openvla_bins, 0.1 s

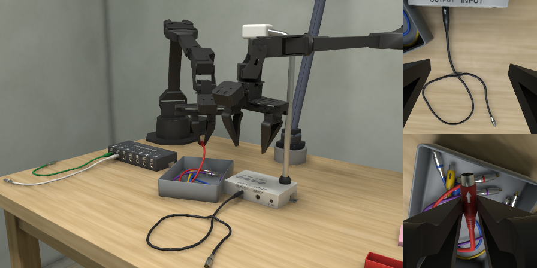R 3 22 1060, -2 97 24, 99 -1 12, 11. L 102 23 824, -4 96 28, 76 21 -62, 66. Camera 378, 0 -97 -24

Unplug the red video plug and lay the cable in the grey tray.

130 144 123 128 132 129 25 128 128 128 128 128 128 255
